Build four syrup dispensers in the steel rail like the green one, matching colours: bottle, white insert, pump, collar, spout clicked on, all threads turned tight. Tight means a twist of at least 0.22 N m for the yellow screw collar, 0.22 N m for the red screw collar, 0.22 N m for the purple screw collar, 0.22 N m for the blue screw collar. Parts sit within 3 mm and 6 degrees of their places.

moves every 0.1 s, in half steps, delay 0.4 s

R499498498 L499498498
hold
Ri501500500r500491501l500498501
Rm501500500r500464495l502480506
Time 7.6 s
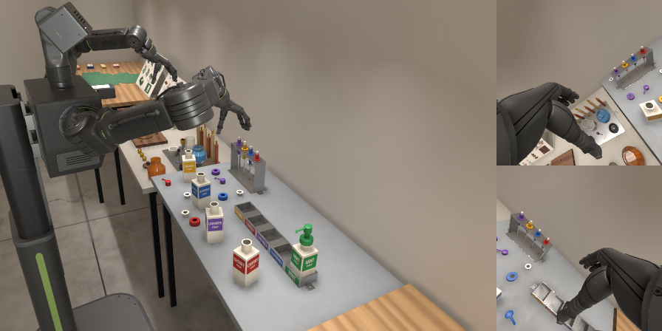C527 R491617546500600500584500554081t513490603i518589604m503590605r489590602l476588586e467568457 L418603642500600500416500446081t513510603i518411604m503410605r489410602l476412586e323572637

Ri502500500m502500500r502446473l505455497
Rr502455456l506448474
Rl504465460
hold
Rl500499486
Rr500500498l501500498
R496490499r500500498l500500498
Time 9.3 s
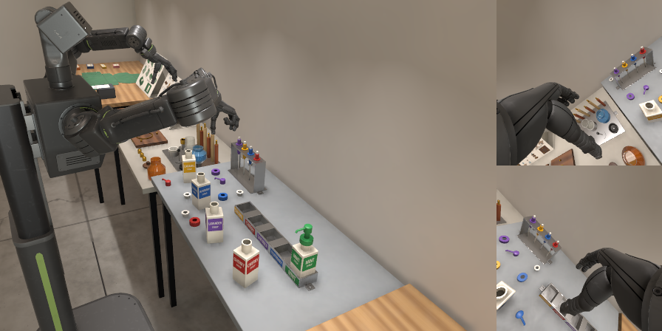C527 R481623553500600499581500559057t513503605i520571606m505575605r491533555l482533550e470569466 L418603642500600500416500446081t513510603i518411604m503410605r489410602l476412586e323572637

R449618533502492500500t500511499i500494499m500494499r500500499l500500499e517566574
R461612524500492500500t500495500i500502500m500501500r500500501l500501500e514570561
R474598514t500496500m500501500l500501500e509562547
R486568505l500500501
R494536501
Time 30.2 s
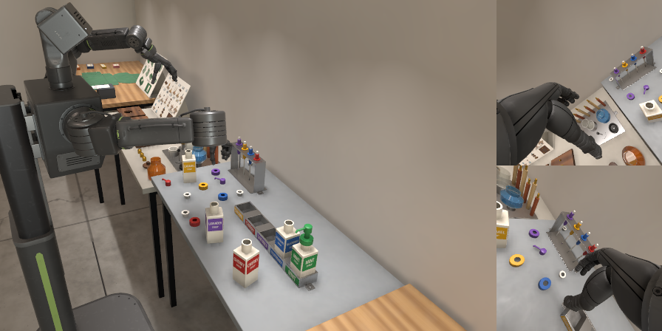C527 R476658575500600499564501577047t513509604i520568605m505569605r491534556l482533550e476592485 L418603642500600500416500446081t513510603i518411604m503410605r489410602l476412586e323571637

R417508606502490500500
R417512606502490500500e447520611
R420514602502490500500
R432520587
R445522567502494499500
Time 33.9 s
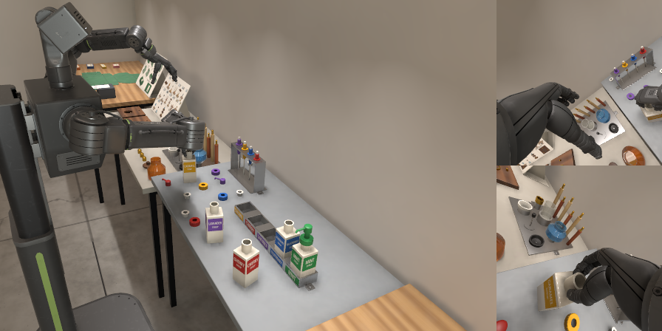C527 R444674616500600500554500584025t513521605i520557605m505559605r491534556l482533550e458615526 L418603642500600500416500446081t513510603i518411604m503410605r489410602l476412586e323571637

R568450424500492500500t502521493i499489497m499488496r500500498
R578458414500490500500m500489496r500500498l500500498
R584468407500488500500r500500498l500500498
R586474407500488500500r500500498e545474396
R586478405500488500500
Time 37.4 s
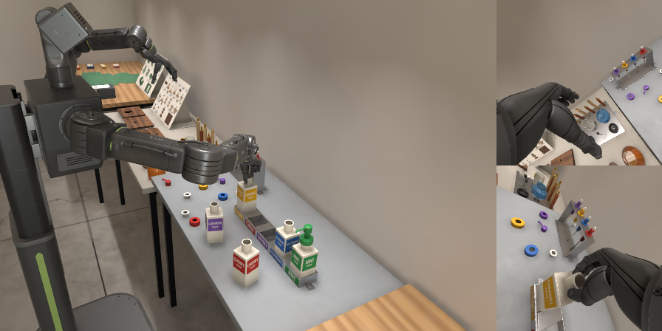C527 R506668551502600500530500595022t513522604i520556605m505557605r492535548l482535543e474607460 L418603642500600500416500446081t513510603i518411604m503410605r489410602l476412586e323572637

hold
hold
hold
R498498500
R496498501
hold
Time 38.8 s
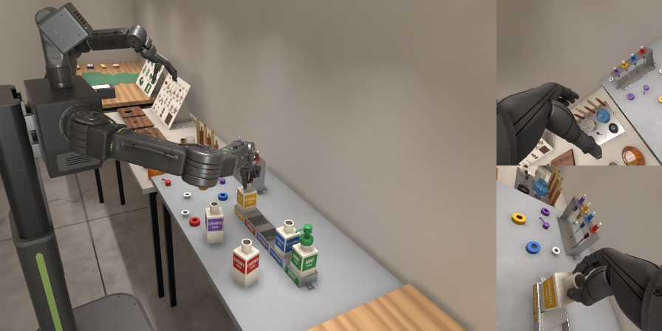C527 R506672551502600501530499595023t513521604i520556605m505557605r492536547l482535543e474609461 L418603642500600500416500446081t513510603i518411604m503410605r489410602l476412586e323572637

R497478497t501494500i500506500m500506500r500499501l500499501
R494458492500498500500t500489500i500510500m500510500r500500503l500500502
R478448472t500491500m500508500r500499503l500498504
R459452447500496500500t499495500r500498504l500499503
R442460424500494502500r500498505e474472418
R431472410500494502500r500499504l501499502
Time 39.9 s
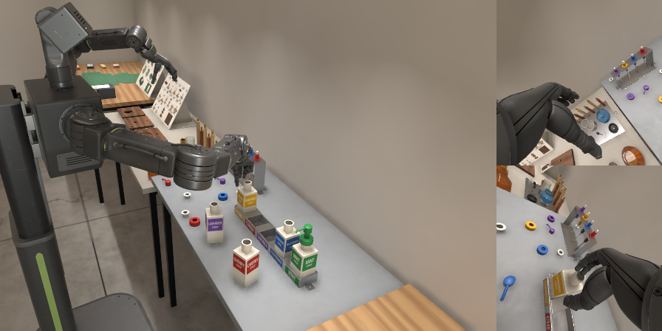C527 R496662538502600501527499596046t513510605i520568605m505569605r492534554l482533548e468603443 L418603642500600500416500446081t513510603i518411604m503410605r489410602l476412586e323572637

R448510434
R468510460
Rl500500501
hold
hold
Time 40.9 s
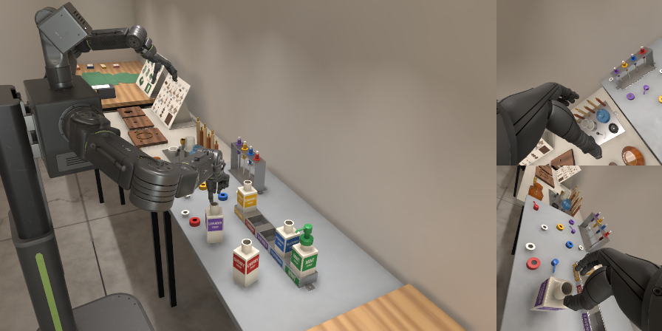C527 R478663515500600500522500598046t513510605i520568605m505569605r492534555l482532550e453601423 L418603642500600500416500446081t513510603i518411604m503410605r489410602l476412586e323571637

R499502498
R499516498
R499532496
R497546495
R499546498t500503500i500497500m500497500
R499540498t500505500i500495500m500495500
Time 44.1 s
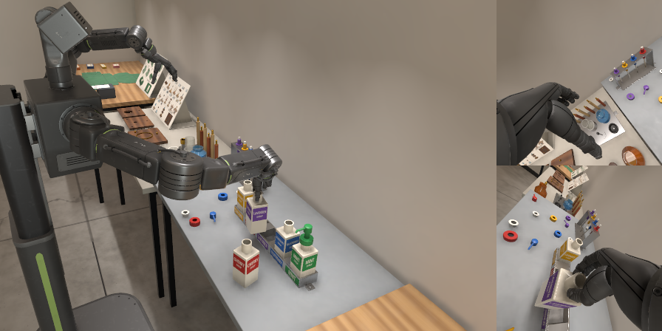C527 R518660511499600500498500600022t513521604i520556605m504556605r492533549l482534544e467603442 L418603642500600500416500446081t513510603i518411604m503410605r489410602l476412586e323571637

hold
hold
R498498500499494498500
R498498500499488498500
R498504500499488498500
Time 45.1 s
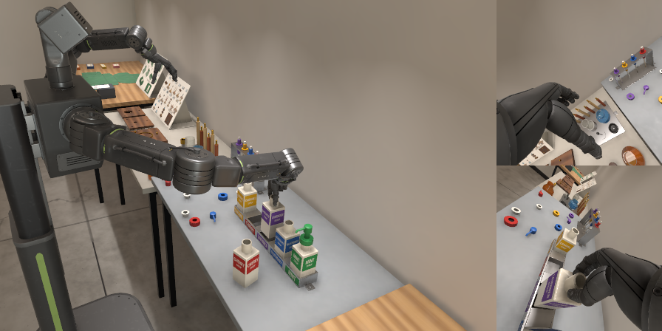C527 R527663510501600499488501599022t512521604i520555605m504556605r491535547l482534543e470606449 L418603642500600500416500446081t513510603i518411604m503410605r489410602l476412586e323571637

R496536501
R496528499e504508511
R498514500
hold
hold
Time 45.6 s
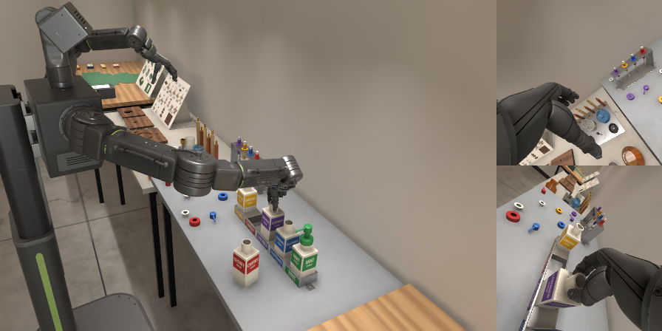C527 R527670510501600499487501599022t512521604i520555605m504556605r491535547l482534543e470609451 L418603642500600500416500446081t513510603i518411604m503410605r489410602l476412586e323571637

hold
hold
R498500500t500512497i499494499m501494498
Rt500501500i500499500m500499500
Rt500499500i500501500m500501500
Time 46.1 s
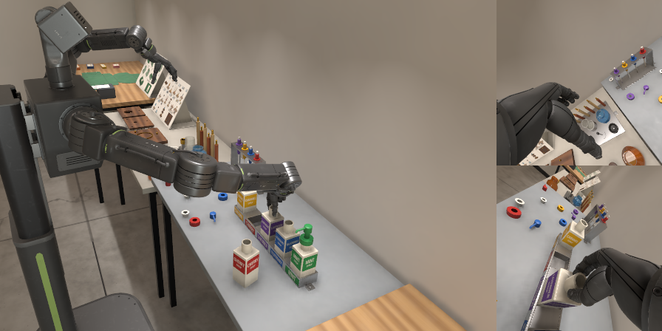C527 R527673510501600499487501599022t512521604i520555605m504556605r491535547l482534543e470609451 L418603642500600500416500446081t513510603i518411604m503410605r489410602l476412586e323571637

Rt500499500i500502500m499502500
Rt500499500i500503500m500503500
R498496500t500498500i500503500m500503500
R497476497t500492500i500509500m500508500r500499503l500500502
R492454490500504500500t500491500i500510500m501509500l500499503
R481444467500516500500r500499506l501498503
R469448441500530500500t501497500l500499504
R459460420502540500500
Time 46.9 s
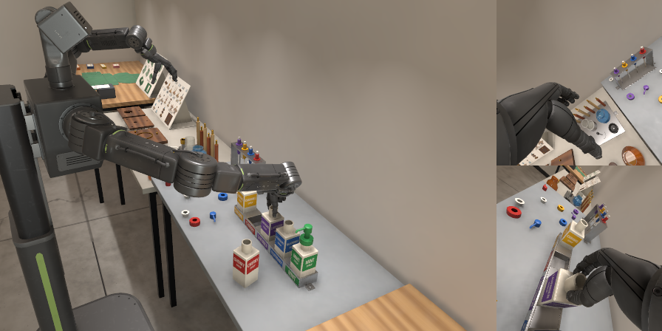C527 R527673510501600499487501599030t512517605i520559605m504560605r491535547l482534543e470609451 L418603642500600500416500446081t513510603i518411604m503410605r489410602l476412586e323571637

R453472411502544500500r500500502l500500503
R452482408502546500500r500500502
R452490408502546500500
R452494408501548502500
R452498408501546502500
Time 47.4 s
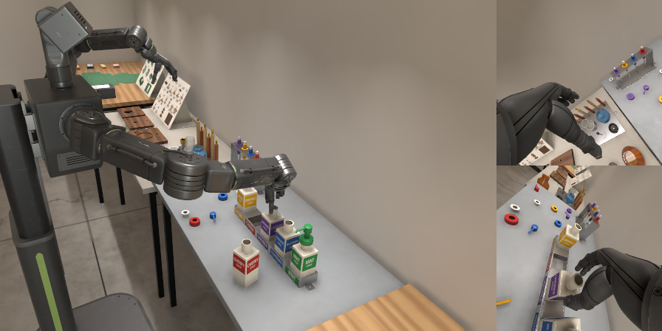C527 R522663500501600499505501600046t513510605i520568605m505568605r492534553l482533548e462603433 L418603642500600500416500446081t513510603i518411604m503410605r489410602l476412586e323571637

R452500408501546502500
R453502411502546500500
R459506422500540500500e429486454
R465510438500532500500e444490468
R478508462500520502500e465498481
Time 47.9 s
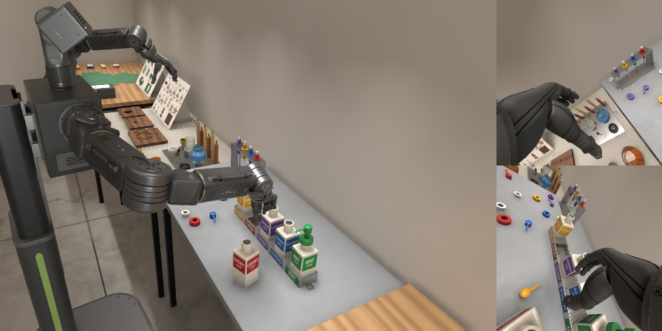C527 R512661480501600500539500592046t513510605i520568605m505568605r492534555l482533549e444598416 L418603642500600500416500446081t513510603i518411604m503410605r489410602l476412586e323571637

hold
hold
hold
hold
R498516500
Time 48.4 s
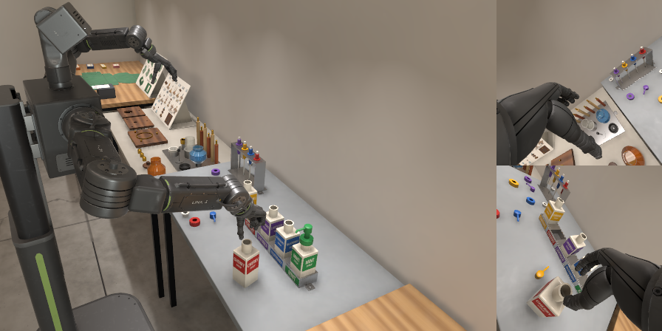C527 R505663466500600500561500579046t513510605i520568605m505568605r492534555l482533549e432596409 L418603642500600500416500446081t513510603i518411604m503410605r489410602l476412586e323571637

R499534498
R499546498
R498546500t500503500i500497500m500497500
R498538500t500505500i500495500m500495500
R496528499500500498500i500495500m500495500
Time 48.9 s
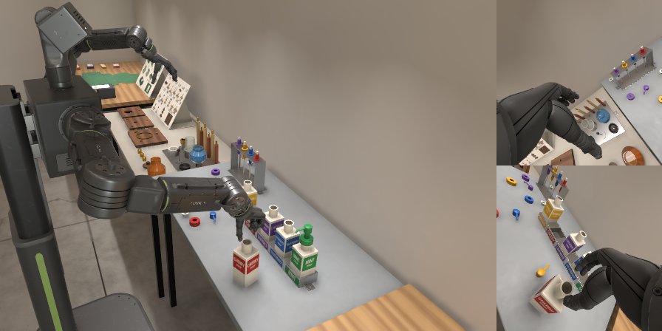C527 R505665466500600500561500579046t513510605i520568605m505568605r492534555l482533549e433596409 L418603642500600500416500446081t513510603i518411604m503410605r489410602l476412586e323571637

R498514500t500505500i500495500m500495500
R498506500t500504500i500495500m500495500
Rt500504500i500495500m500495500
Rt500505500i500495500m500495500
Rt500505500i500495500m500495500
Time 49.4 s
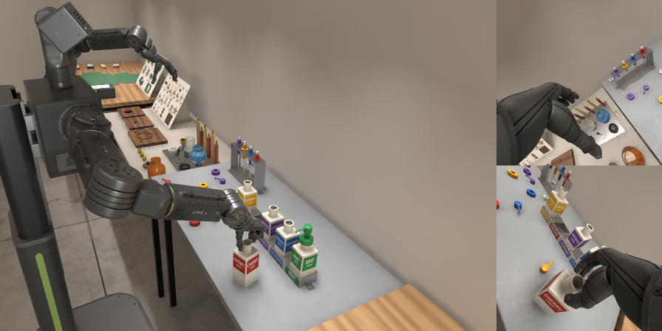C527 R505673466500600500561500579038t513514605i520564605m505564605r492534555l482533550e436597411 L418603642500600500416500446081t513510603i518411604m503410605r489410602l476412586e323571637

Rt500505500i500495500m500495500
Rt500501500i500499500m500499500
Rt500510498i499497499m500496498
Rt501518495i499493498m500492497r500500498l500500498
R496494499t502524492i498489497m500489495l501500498
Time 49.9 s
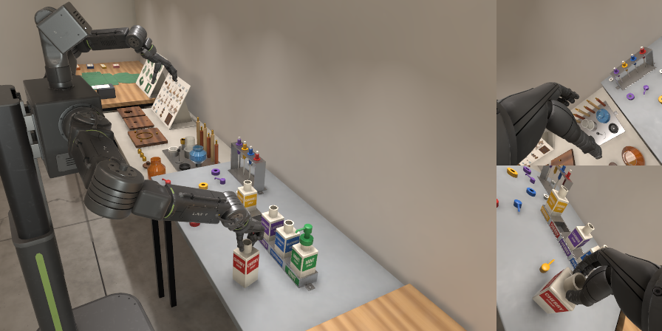C527 R505674466500600500561500579026t513519605i520557605m505557606r492534555l482533550e436597411 L418603642500600500416500446081t513510603i518411604m503410605r489410602l476412586e323571637

R493476503r500500497
R487456511t502523492i498488496m499488495l501501498
R469442536500504500500r500500498
R449440560500506500500r500500498l500500498
R435446585500510500500
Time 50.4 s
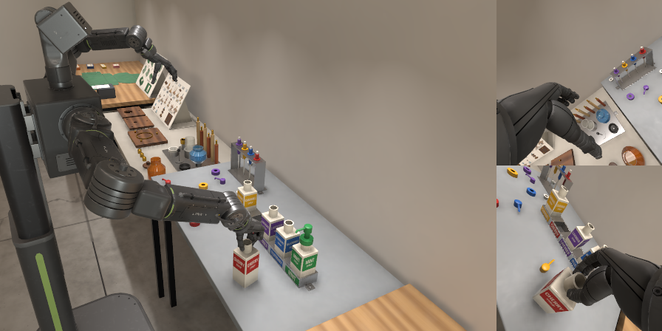C527 R504673466500600500561500579023t513521604i520556605m505557605r492534553l482533548e435597410 L418603642500600500416500446081t513510603i518411604m503410605r489410602l476412586e323571637

R431454599500510500500r500500498l500500498
R439464611500512500500
R451470618500514500500
R470476625502516500500r500501498l500501499
R493478626502518500500
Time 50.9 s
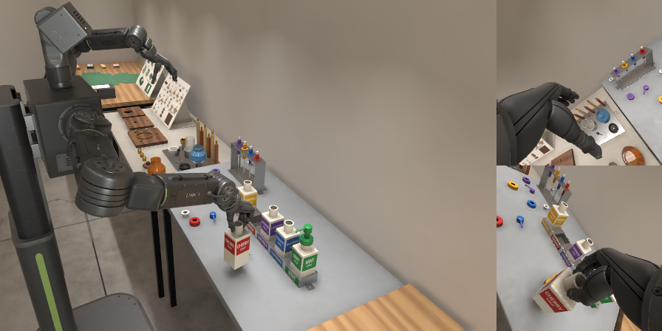C527 R495662479500600500565500576022t513522604i520556605m504556605r492534550l482533545e432595409 L418603642500600500416500446081t513510603i518411604m503410605r489410602l476412586e323571637

R518484623502518500500
R542488617502516500500e605524593
R565494608502516499500
R582498596500514498500t501522493r500501499l500501499
R595506584500514498500
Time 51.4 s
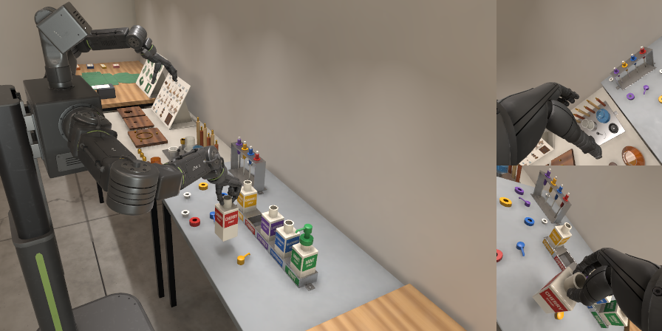C527 R490657505500600499573500568022t513522604i520556605m504556605r492535548l482534544e448600419 L418603642500600500416500446081t513510603i518411604m503410605r489410602l476412586e323571637

R600514571500512498500
R588522554500510498500
R567528537
R539522518500504498500
hold
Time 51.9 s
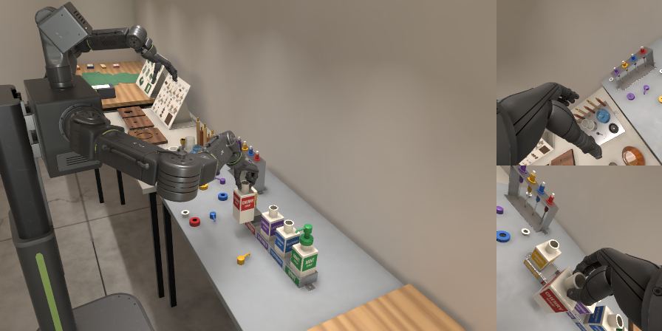C527 R507658526500600500580500560022t513521605i520556605m504556605r492535547l482535543e466604440 L418603642500600500416500446081t513510603i518411604m503410605r489410602l476412586e323571637

hold
hold
R499498498
hold
R500498498500494500500
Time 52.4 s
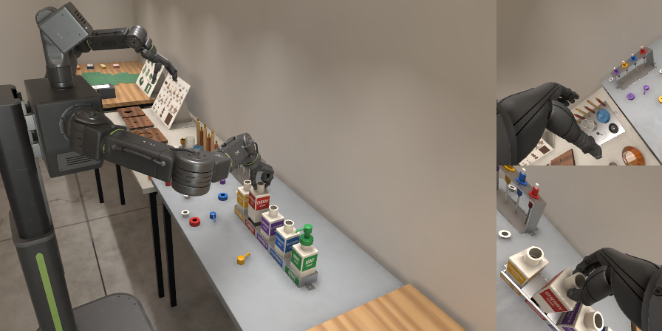C527 R516662531500600500582500558022t513521605i520556605m504556605r492535547l482535543e469606447 L418603642500600500416500446081t513510603i518411604m503410605r489410602l476412586e323571637

R501498496502490500500
R501504496502490500500
R499512498
R499520498
R498524500
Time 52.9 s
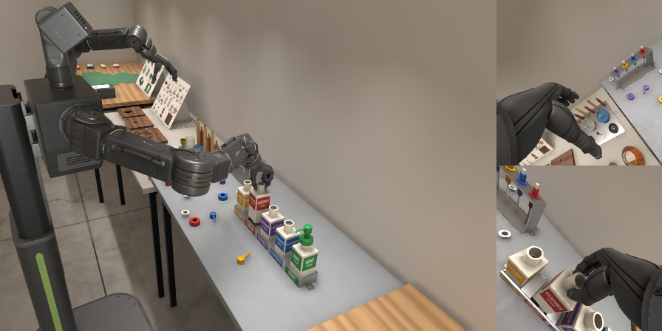C527 R517662531500600500580500560022t513521605i520556605m504556605r492535547l482535543e469606447 L418603642500600500416500446081t513510603i518411604m503410605r489410602l476412586e323571637

R498532500t500523493m501488496r499501500e504504509
R496538499e504508511
R496536499
R497528497
R499516498
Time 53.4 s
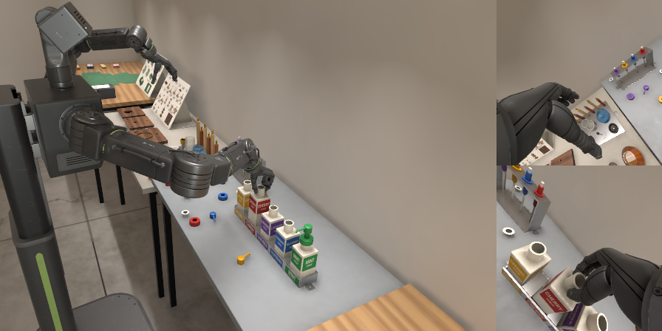C527 R517667530500600501579500562022t513521605i520556605m504556605r492536547l482535543e469607447 L418603642500600500416500446081t513510603i518411604m503410605r489410602l476412586e323571637

hold
R498500500
hold
hold
Rt501518495i499492498m500491497
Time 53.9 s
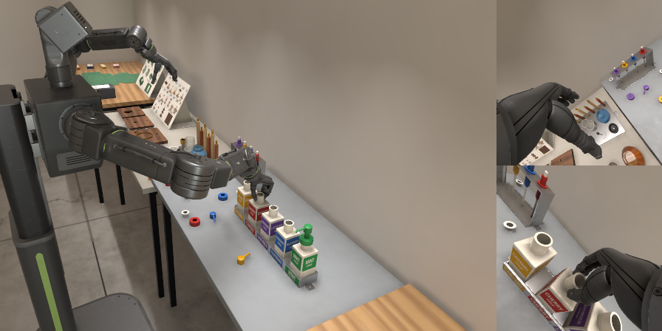C527 R517673530500600501579500562022t512521605i520556605m505556606r491536547l482535543e469609448 L418603642500600500416500446081t513510603i518411604m503410605r489410602l476412586e323571637

Rt500506499i500497500m500497499
Rt500499500i500501500m500501500
Rt500499500i500501500m500501500
Rt500498500i500502500m500502500
R498496500t500498500i500502500m500502500
R496478499500498500500t500495500i500506500m500506500r500499501l500499501
R492456500500496500500t500499500i500503500m500502500r500500501
R468448507500490500500t500495500i500507500m500506500r500498505l501498504
R439456514500480500500t500495499i500506500m500506499r500500504l500499503
R409476521500472500500t500496499i500505500m500505499r500499503l501498503
R391494525500466500500r500500502l501499502
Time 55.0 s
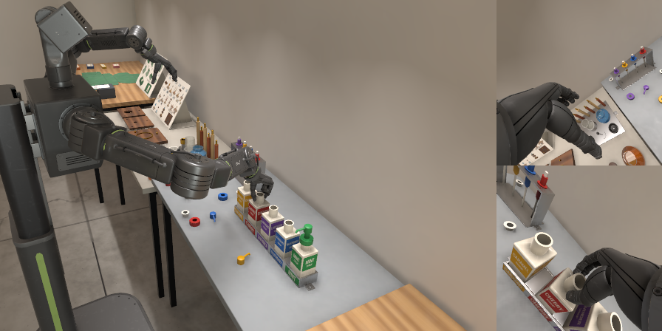C527 R516671530500600501578500562032t512516605i520561605m505561606r491536548l481535543e469608448 L418603642500600500416500446081t513510603i518411604m503410605r489410602l476412586e323571637

R382512528500462502500l501499502
R380522529500460502500r500500502
R380532527500460502500l500500502
R382536528500462500500r500500502e504516511
R382542528500462500500e507518522
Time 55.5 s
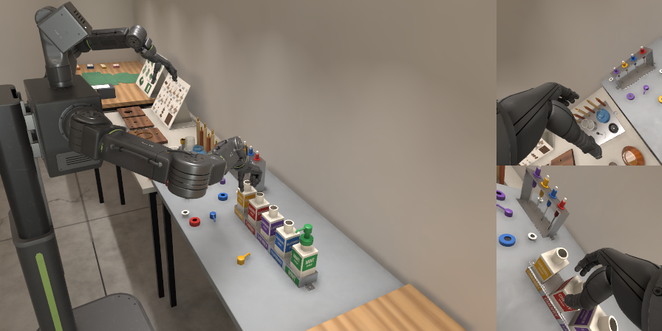C527 R501665534501600500567499575043t512512604i520567605m505567605r491535552l482532547e468607444 L418603642500600500416500446081t513510603i518411604m503410605r489410602l476412586e323571637

R384546528500464500500
R387550527500464502500r500499501
R391554525500464502500
R395560524500466502500
R402566522500468500500
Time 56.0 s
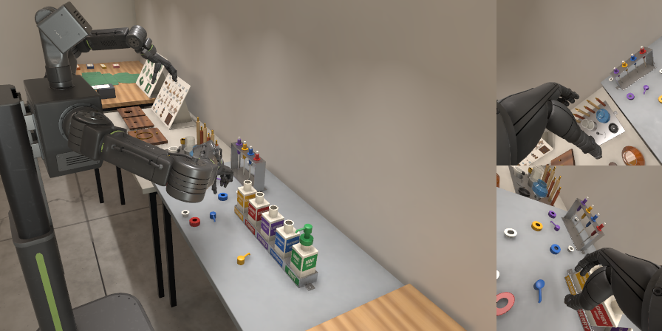C527 R476672541501600500543500590043t512512604i520567605m505567605r491535555l482532550e468611447 L418603642500600500416500446081t513510603i518411604m503410605r489410602l476412586e323571637

R422564516502476500500
R444558511502482500500
R470538505
hold
R496504499
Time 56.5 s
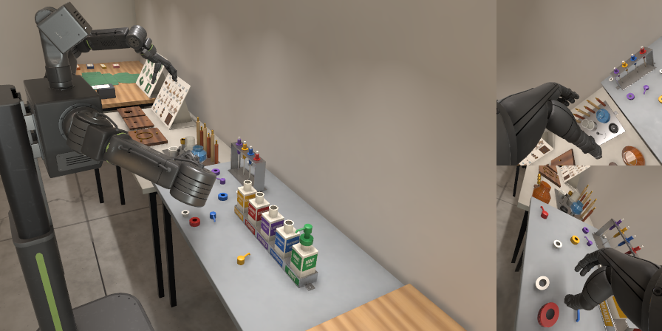C527 R454685546501600500519500598043t512512604i520567605m505567605r491534556l482532550e469620454 L418603642500600500416500446081t513510603i518411604m503410605r489410602l476412586e323571637

R499500498
hold
hold
hold
hold
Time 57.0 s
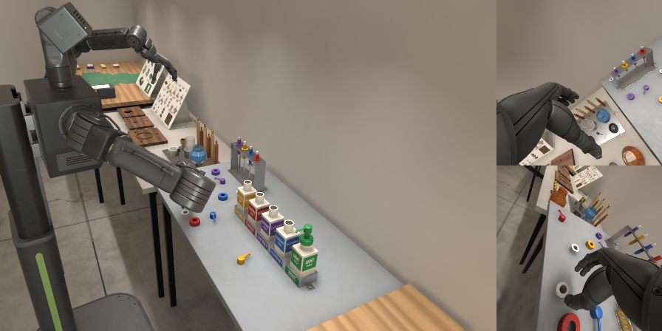C527 R449691547500600500513500599043t512512604i520567605m505567605r491534556l482532550e468624456 L418603642500600500416500446081t513510603i518411604m503410605r489410602l476412586e323571637

R500498498
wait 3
R499516498
R497534497
R497546497
R499548498t500503500i500497500m500498500
R499540498t500505500i500495500m500495500
R499530498i500495500
Rt500504500i500495500m500495500
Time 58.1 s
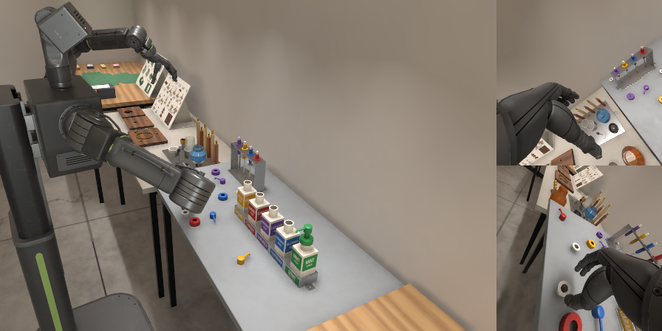C527 R449695547500600500513500599043t512512604i520567605m505567605r491534556l482532550e467626456 L418603642500600500416500446081t513510603i518411604m503410605r489410602l476412586e323571637

R499506498500502500500t500504500i500495500m500496500
Ri500495500m500496500
R499500498500500500500t500503500i500495500m500496500
Rt500503500i500495500m500496500
Rt500504500i500494500m500496500
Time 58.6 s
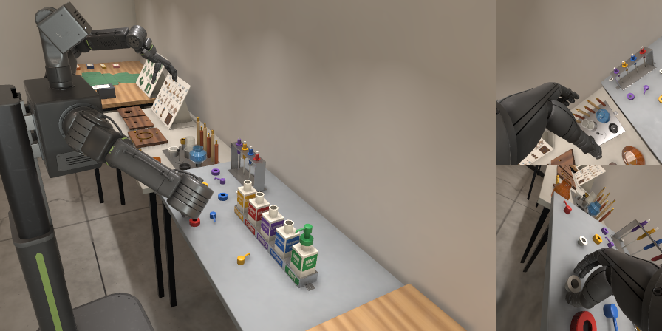C527 R449702547500600500513500599032t512517604i520561605m505561605r491534556l482532550e466629457 L418603642500600500416500446081t513510603i518411604m503410605r489410602l476412586e323571637

Rt500499500i500499500m500501500
Rt500503499i499499499m500500499r500500499
Rr500500498l500501499
Rt501505500i500497500m500497500
Ri500497500r500500498l500501498
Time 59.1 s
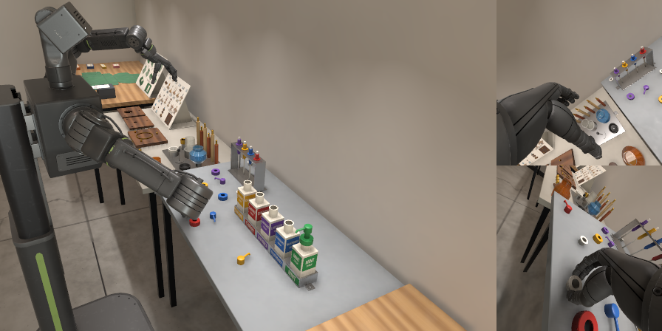C527 R449702547500600500513500599025t512519605i520555606m505557605r491534556l482532550e466630457 L418603642500600500416500446081t513510603i518411604m503410605r489410602l476412586e323571637

R500494500
R502472499r500501499e510478500
R510448500498500500500t500504499
R529422501
R549408503494500501500
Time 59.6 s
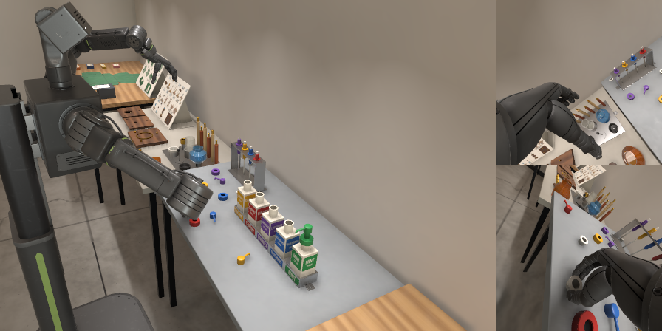C527 R449702547500600500513500599025t513519605i520555606m505557605r491534553l482533548e466629457 L418603642500600500416500446081t513510603i518411604m503410605r489410602l476412586e323571637

R569406504494500501500
R583410505491500502500
R593418506491500502500
R599424507489500502500
R603432508489500502500
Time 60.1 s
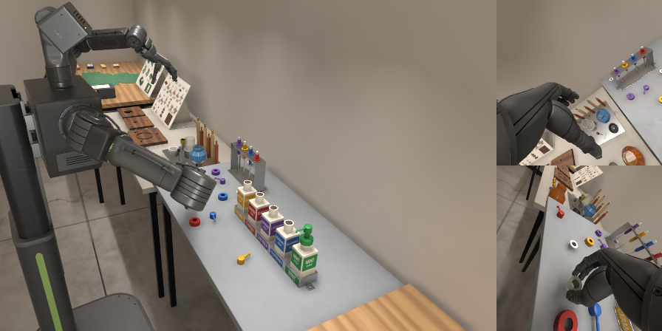C527 R454688547500600498513502599025t513519605i520555606m505557605r491534553l482534548e470618456 L418603642500600500416500446081t513510603i518411604m503410605r489410602l476412586e323571637

R605436509489500502500
R609442509489500502500e511464529
R611446510489500502500e512470538
R613456510490502500500e512478546
R609466508490502500500e511486550
